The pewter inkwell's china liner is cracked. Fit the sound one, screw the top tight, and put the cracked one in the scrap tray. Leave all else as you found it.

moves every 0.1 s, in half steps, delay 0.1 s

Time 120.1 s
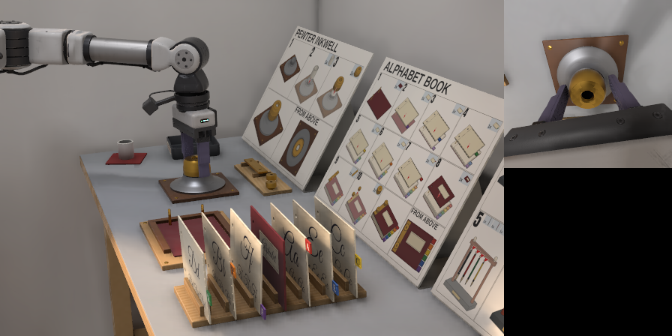C518 R468628655500600500473500596066e379562666

R500500500501526502500
hold
hold
hold
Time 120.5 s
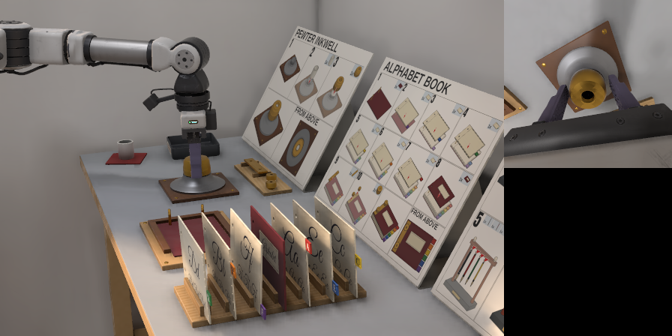C518 R468628655500600500493500600066e379562666

R500500500500500500478
hold
hold
hold
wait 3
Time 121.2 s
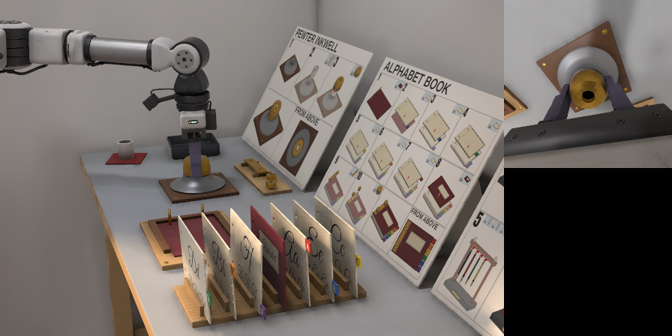C518 R468628655500600500493500600055e379562666

R500500500500470500500
R500500500499426498500
R500500500499396498500
R500500500499386498500
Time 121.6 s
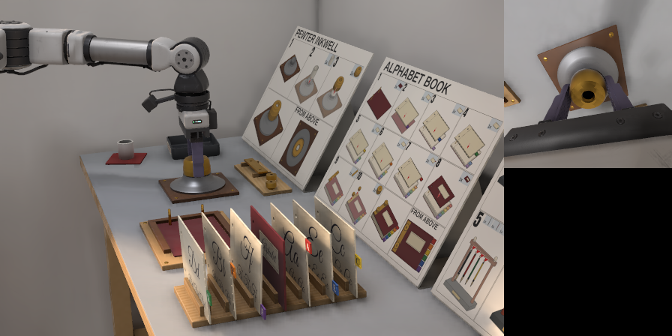C518 R468628655500600500452500588055e379562666

R500500500499384498500
R500500500499384498500e500510500
R500500500499384498500
R500500500499382498500
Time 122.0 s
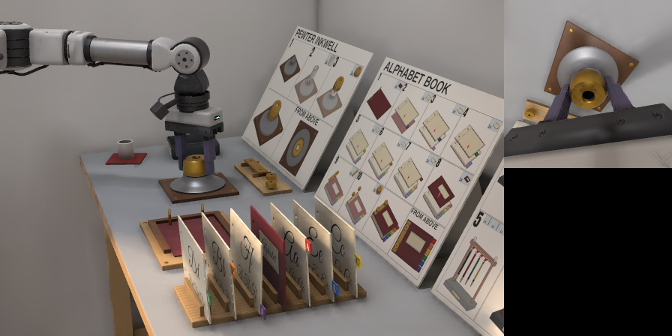C518 R468628654499600500407499536055e380563665

R500500500499382498500
R501500502499384496500e492516500
R499500502499384496500
R499500502499384498500
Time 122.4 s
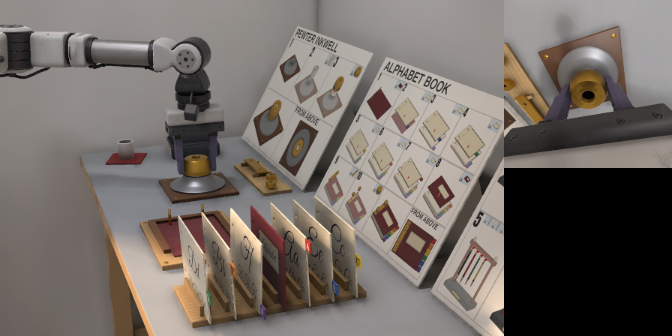C518 R469628654499600500410499456055e380565665

R498500501501384498500
R498500501501384498500
R498500501501382498500
R498500501500382500500
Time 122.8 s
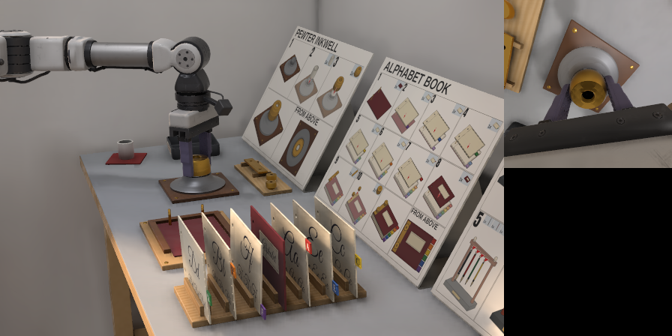C518 R469628655500600500481500402055e379567665

R498500501500384500500e498516499
R496500501500384500500
R496500501500384500500
R498500501500384500500
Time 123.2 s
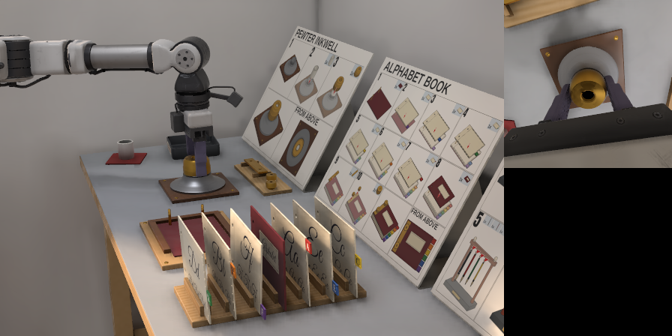C518 R469628655500600500550500413055e379569665

R498500499500384500500
R498500499500384500500e497520497
R498500499499384498500
R498500499499382498500
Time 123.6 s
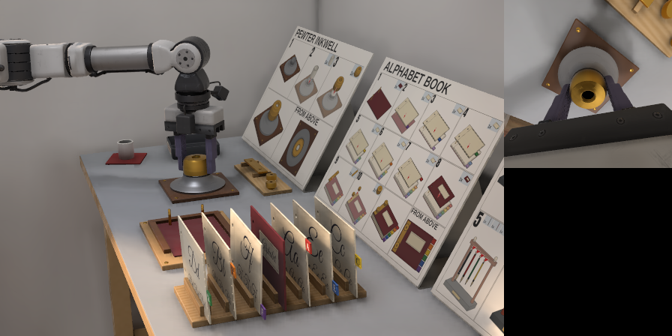C518 R469627655500600500597500477055e379572664

R498500499499382498500
R498500499499384498500
R498500499499384498500
R499500498499384498500
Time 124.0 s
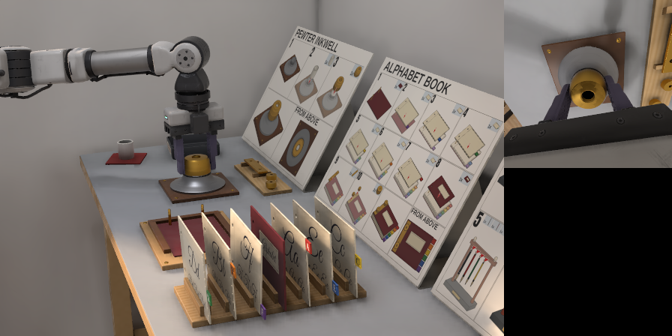C518 R468627655499600500577501564055e379575664

R500500500499412498500
R500500500502456499500
hold
hold
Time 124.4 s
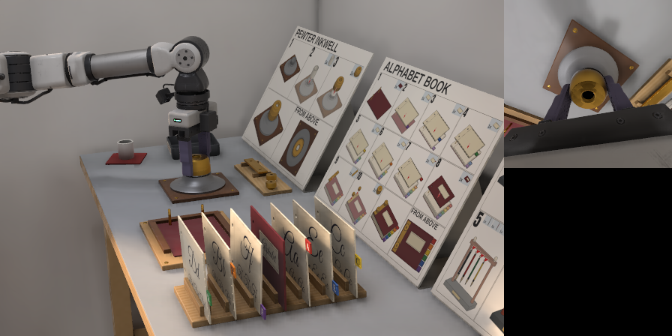C518 R468627655500600500546501589055e379577663

R500500500502500499512
hold
hold
hold
hold
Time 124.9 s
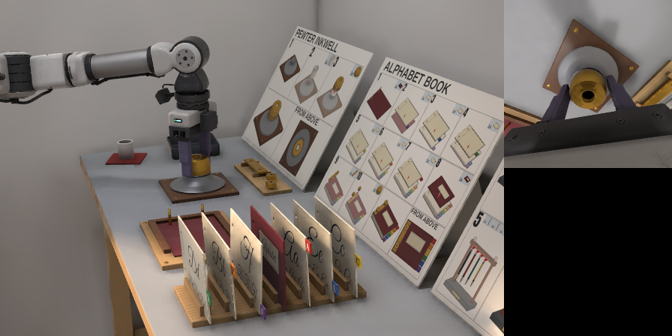C518 R468627655500600500546500589066e379577663

hold
hold
R500500500500528500500
R500500500500574500500
R500500500500606500500e497492503
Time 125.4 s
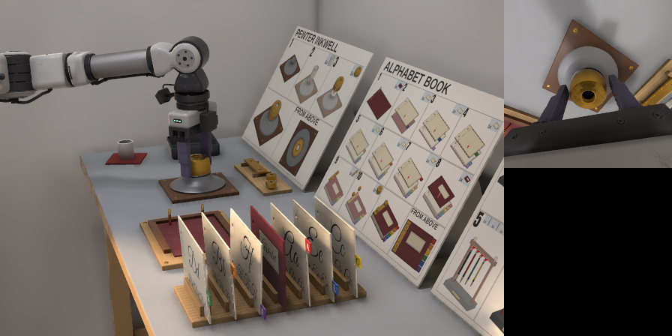C518 R468627655500600500564500576067e379576664

R500500500500616500500
R500500500500616500500
R500500500501616502500
R500500500501616502500
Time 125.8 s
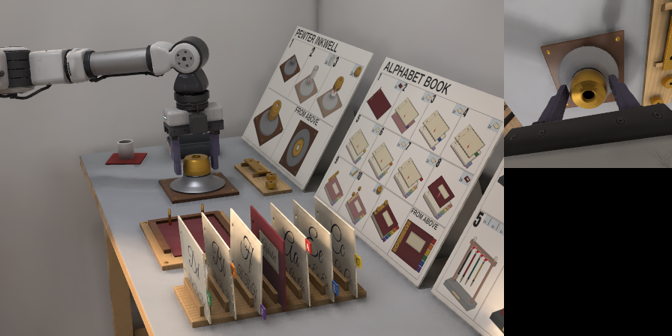C518 R468627655500600500600500506067e379573664

R502500499500616500500
R500500500500616500500
R500500500500616500500
R500498500500616500500e501490502
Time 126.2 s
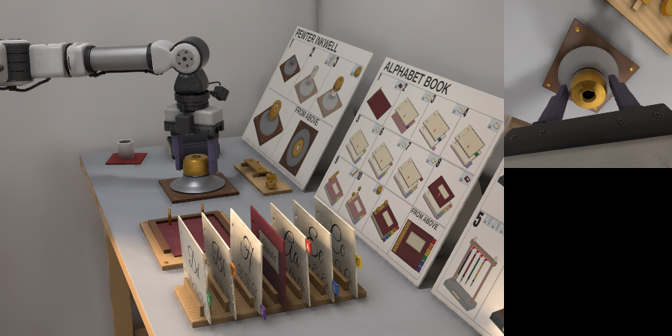C518 R468627655500600500579500439067e379569665

R500500500500616500500
R500500500500616500500
R500500500500618500500
R500500500500618500500
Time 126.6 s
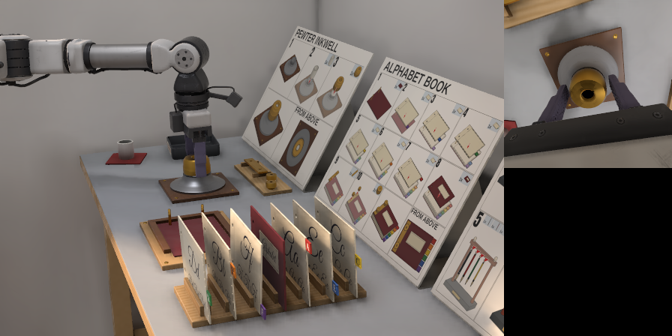C518 R468627655500600500509500400067e379567665

R500500500502616501500e498496501
R500500500502616501500
R500500500500616500500
R500500500500616500500
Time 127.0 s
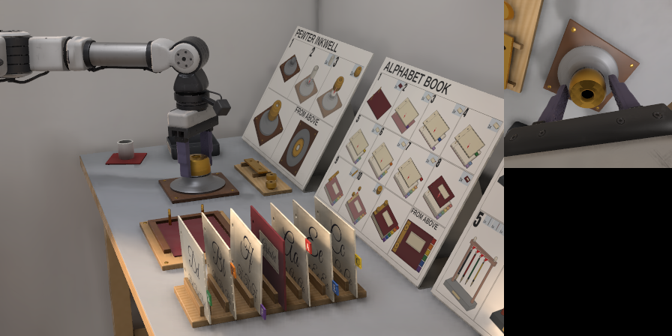C518 R468627655500600500426500433067e379565665

R500500500500616500500
R500500500501616502500
R500500500501616502500
R500500500501616502500e502498499
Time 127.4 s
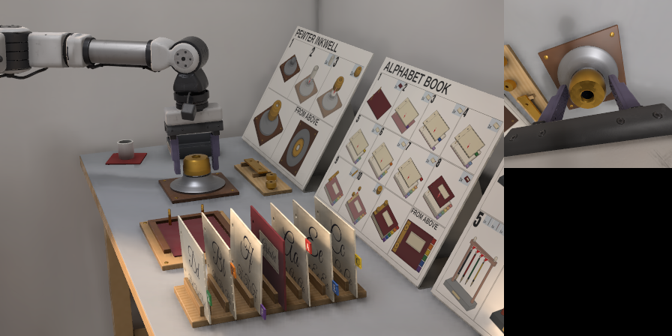C518 R468627655500600500400500508067e379563666

R500500500500616500500
R500500500500616500500
R500500500500618500500
R500500500501618502500
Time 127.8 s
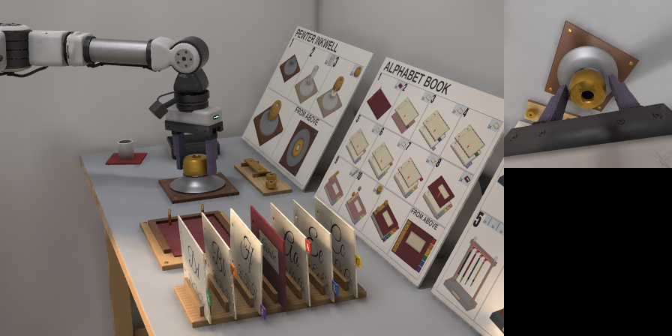C518 R468627655500600500430500571067e379562666

R500500500502616501500
R500500500502588499500
R500500500500544500500
hold
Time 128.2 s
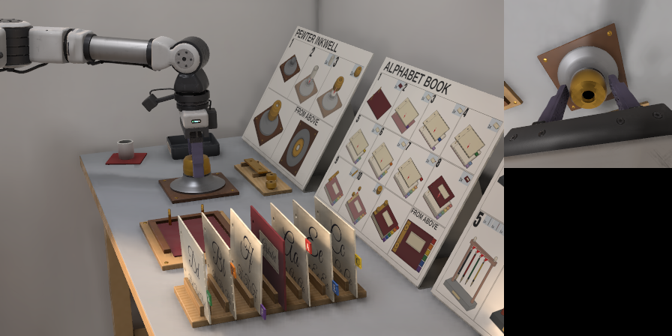C518 R468627655500600500492500600067e379561666

hold
R500500500500500500478
hold
hold
hold
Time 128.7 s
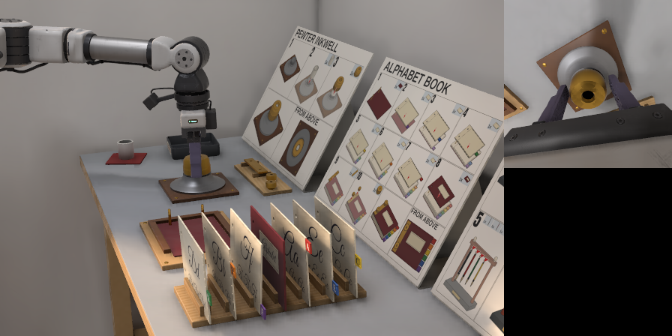C518 R468627655500600500494500600067e379561666

hold
hold
R500500500500498500500
R500498500500470500500e500506500
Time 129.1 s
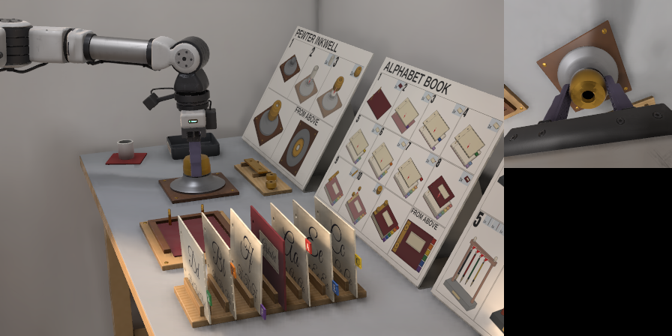C518 R468628655500600500492500600055e379561666

R500498500500428500500
R500498500500396500500
R500498500499386498500
R500498500499384498500e500508500
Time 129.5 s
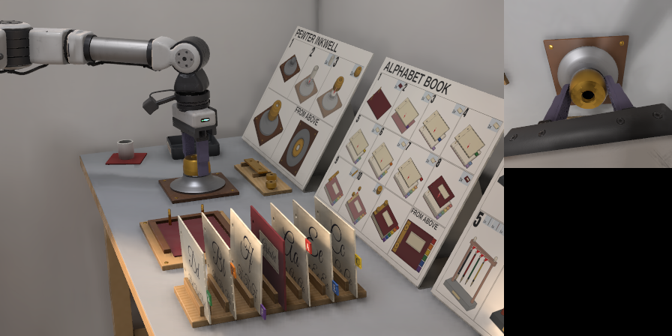C518 R468627655500600500436500577055e379562666

R500498500499382498500
R500498500499382498500
R500498500499384498500
R500498500499384498500e496514499
